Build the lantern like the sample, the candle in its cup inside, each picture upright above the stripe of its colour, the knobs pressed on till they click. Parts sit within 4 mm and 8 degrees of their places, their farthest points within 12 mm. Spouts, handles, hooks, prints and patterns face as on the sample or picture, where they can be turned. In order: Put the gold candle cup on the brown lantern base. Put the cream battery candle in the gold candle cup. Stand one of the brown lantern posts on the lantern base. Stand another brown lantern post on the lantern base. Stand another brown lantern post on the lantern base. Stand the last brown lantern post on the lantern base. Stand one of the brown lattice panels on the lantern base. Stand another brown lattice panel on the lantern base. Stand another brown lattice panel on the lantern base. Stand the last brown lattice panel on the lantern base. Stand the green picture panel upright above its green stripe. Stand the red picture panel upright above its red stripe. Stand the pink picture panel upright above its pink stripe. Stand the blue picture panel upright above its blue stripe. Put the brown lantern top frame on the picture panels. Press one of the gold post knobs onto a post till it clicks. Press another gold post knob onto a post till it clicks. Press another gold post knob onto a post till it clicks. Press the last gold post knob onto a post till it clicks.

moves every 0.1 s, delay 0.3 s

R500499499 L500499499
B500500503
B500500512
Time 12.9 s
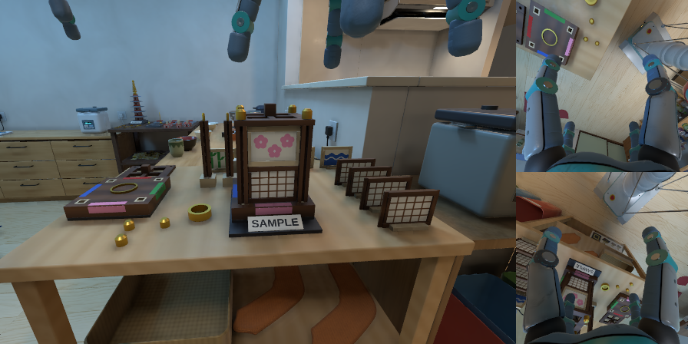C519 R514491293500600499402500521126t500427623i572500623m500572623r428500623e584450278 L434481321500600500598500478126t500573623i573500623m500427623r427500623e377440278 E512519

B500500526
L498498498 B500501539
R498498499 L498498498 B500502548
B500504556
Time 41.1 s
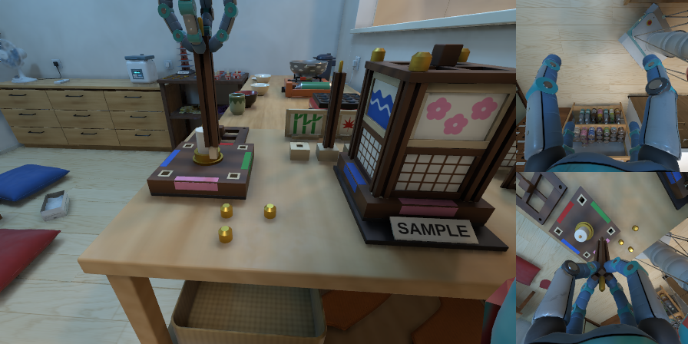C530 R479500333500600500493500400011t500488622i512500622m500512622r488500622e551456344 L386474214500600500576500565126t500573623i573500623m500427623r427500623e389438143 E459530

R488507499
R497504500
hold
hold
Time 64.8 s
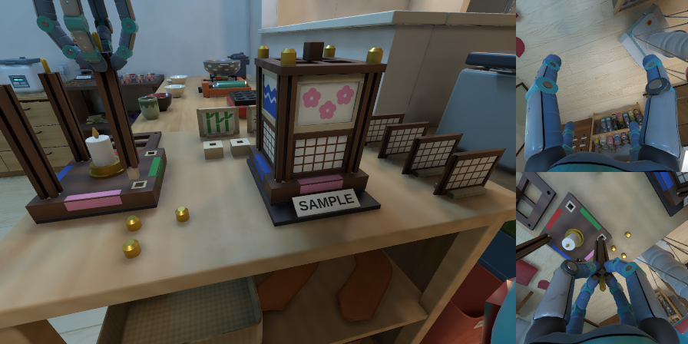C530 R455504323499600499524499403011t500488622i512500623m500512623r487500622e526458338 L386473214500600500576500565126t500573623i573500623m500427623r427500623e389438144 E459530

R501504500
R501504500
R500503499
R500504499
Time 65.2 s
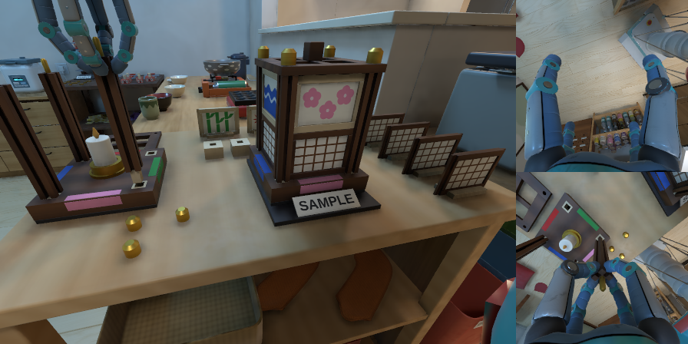C530 R455505323503600498524498403011t500488622i512500623m500512623r487500622e525459337 L386473214500600500576500565126t500573623i573500623m500427623r427500623e389438144 E459530

R501505500
R501506500
R501506500
R501507499
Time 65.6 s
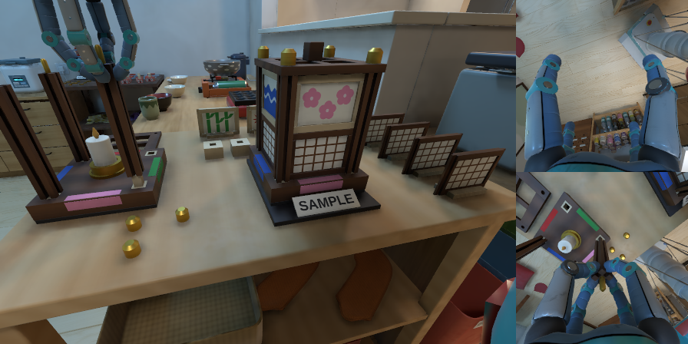C530 R455507323502600498524498403011t500488622i512500623m500512623r487500622e525460338 L386473214500600500576500565126t500573623i573500623m500427623r427500623e389438144 E459530

R501509500
R501509500t501531474m501458451r541500458
R501509500
R501509500
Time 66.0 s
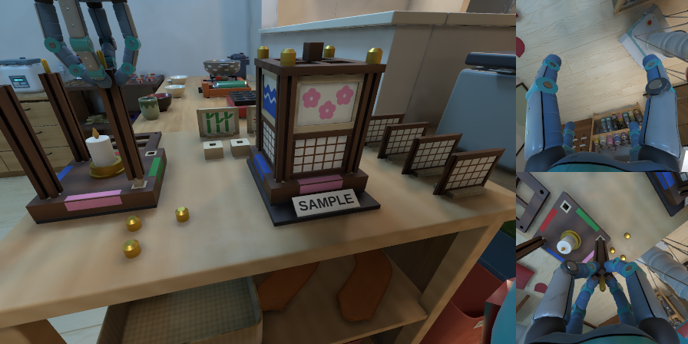C530 R455509323502600498524498403011t500488621i512500623m500512622r487500622e525461338 L386473214500600500576500565126t500573623i573500623m500427623r427500623e389438144 E459530

R501510500
R501510500
R501509500
R501509499
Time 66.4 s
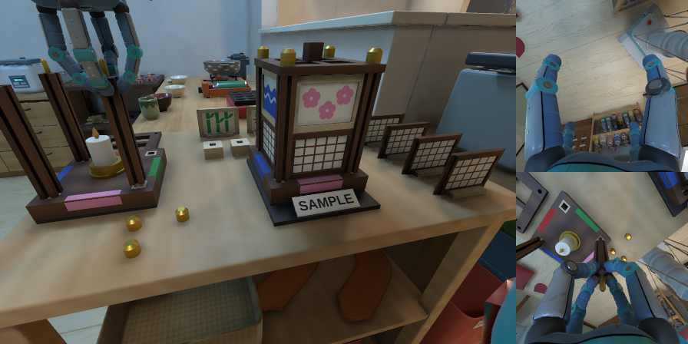C530 R455511323502600498524498403011t500488621i512500623m500512622r487500622e525462338 L386473214500600500576500565126t500573623i573500623m500427623r427500623e389438144 E459530

hold
R501507500t500532472i457500451m500458452r541500455
R501504500
R501502500
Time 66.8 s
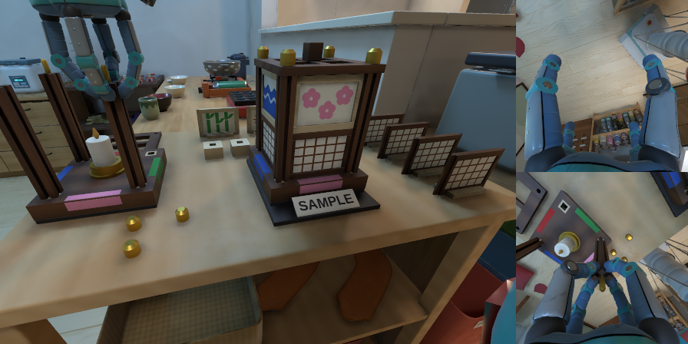C530 R454512323502600499524498403011t500488621i512500623m500512622r487500622e525463338 L386473214500600500576500565126t500573623i573500623m500427623r427500623e389438144 E459530

R501499500
hold
R501499499
hold
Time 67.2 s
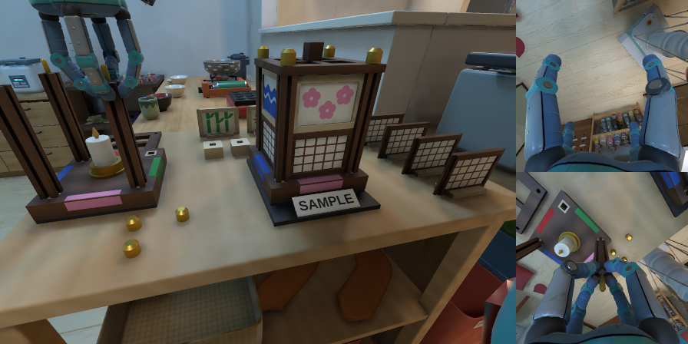C530 R454512323502600498524498403011t500488621i512500623m500512622r488500621e525463338 L386473214500600500576500565126t500573623i573500623m500427623r427500623e389438144 E459530

hold
Rt500531474i458500454m500459455r540500458
Rt500517490i474500482m500474483r524500484
Rt500499500i499500500m500499500r501500500
Rt500498500i501500500m500501500r499500500
R501498500t500498500i502500500m500502500r498500500
R501494500t500497499i502500499m500503499r497500499
R501486500t500495500i507500499m500506499r495500500
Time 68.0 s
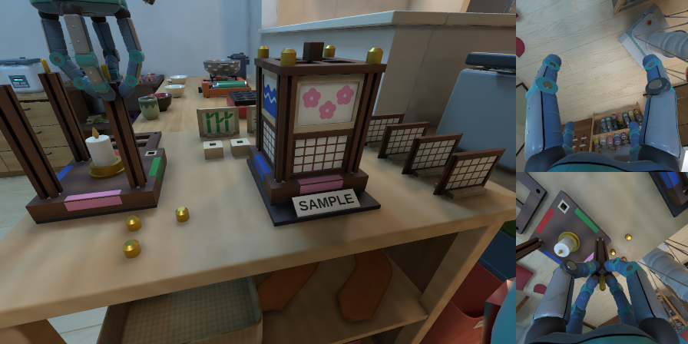C530 R455512323502600498524498403015t500486622i514500624m500514623r486500622e525463338 L386473214500600500576500565126t500573623i573500623m500427623r427500623e389438144 E459530

R501473499t500494500i507500499m500507499r494500500
R503464501t500497501i505500500m500505500r496500501e501480498
R513462510e512479502
R524465520t500498501i502500501m500502501r498500501e524481506
